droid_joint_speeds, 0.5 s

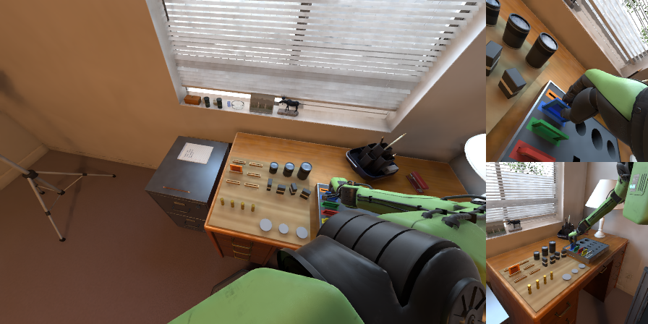R joints -46 66 94 -38 90, 256 -579 90, -8 -17 -98, 76 -64 5, 0, tips 14 39 124, 23 53 125, 6 54 125, -10 43 55. Torso joints 824. Base. Head -28 52. Camera 116 -36 812, 54 -29 -79, -47 -88 0

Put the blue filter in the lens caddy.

[0.12, -0.14, -0.09, 0.03, -0.17, 1.00, 0.000, 0.000, 0.000, 0.000, 0.000, 0.000, 0.000, 0.000, 0.000, 0.000, 0.000, 0.000, 0.000, 0.000, 0.000, 0.000, 0.00, 0.00]
